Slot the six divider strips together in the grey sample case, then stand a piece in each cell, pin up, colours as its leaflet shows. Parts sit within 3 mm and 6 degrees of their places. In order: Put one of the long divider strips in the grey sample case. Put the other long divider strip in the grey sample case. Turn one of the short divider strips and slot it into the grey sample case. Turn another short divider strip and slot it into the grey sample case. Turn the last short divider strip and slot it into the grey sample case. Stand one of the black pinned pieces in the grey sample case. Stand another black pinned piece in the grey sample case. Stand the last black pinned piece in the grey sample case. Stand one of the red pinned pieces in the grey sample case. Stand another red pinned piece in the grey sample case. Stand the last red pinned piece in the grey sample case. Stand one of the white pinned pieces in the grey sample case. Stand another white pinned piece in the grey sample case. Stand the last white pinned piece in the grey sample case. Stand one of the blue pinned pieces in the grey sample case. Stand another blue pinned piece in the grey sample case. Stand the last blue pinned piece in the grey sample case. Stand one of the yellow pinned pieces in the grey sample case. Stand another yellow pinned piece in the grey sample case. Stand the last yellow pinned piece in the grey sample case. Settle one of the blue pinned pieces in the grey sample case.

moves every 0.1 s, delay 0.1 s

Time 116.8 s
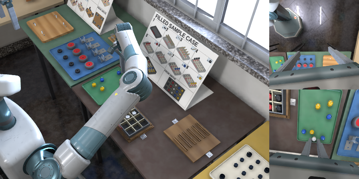C548 R487764522500600500441500581024e500696437 L350704551500600500430500572128e286659500

hold
hold
hold
R500497499
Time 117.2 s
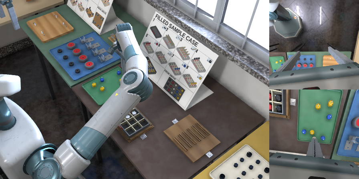C548 R487764521500600501441500581002e501696437 L350704550500600500430500572128e286659500

R500485499
R500473496
R499470483
R499475466
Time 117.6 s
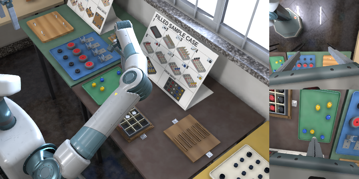C548 R487757520500600501441500581002e500693435 L350704551500600500430500572128e286659500

R499484449
R499489438e527482450
R498492433e527484447
R497494432e525486446
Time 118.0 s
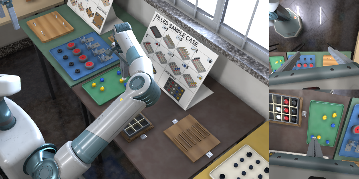C548 R487753505501600502441499581002e507688424 L350704550500600500430500572128e286659500

R497496432e524490446
R498498432e522493446
R498499431e520496445
R498499431e517498445
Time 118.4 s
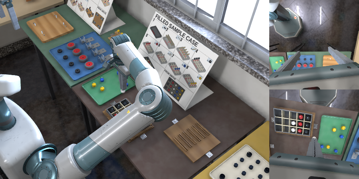C548 R486752483501600502441499581002e515683405 L350704551500600500430500572128e286659500

R498500431498500501500e515499444
R497500432
R498502435
R498505443
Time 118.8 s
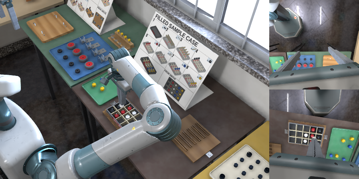C548 R485752461500600501441499581002e520682385 L350704550500600500430500572128e286660500

R499509461
R499512479
R499510492
hold
